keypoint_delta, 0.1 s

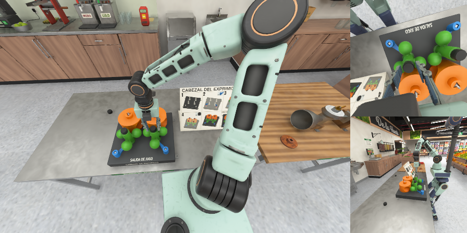R -120 531 333, 0 100 0, -100 0 -9, 48. Base. Camera 672, 0 80 61, 100 0 0

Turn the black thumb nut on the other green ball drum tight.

R500500500459501499540501500
